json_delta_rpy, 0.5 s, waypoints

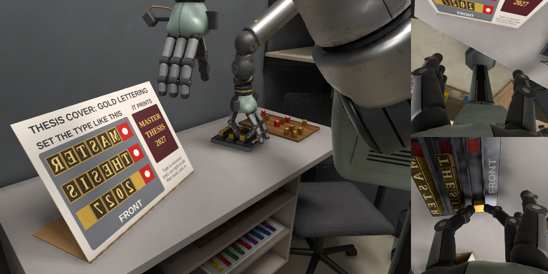R 403 -374 904, -5 -1 -100, -98 18 5, 13, tips 0 -17 144, 23 80 144, 0 14 146, -23 78 146. L 408 51 1179, 0 0 -100, 0 -100 0, 126, tips 0 76 145, 23 -74 147, 0 -74 147, -23 -74 147. Base. Camera 147 613 1316, 35 -85 -39, -92 -38 1

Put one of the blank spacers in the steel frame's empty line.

{"right": {"position": {"x": 0.7, "y": 1.7, "z": -7.6}, "rotation": {"roll": 0.0, "pitch": -0.1, "yaw": 0.0}, "grip": 0.00, "thumb": {"thumb_x": 0.0, "thumb_y": 14.3, "thumb_z": -5.8}, "index": {"index_x": 0.0, "index_y": -0.4, "index_z": 0.2}, "middle": {"middle_x": 0.0, "middle_y": -20.3, "middle_z": -9.7}, "ring": {"ring_x": 0.0, "ring_y": -0.1, "ring_z": 0.1}}, "left": {"position": {"x": -0.1, "y": -0.1, "z": 0.1}, "rotation": {"roll": -0.1, "pitch": -0.1, "yaw": 0.0}}, "base": {"forward": 0.0, "left": 0.1, "turn_left": 0.0}}
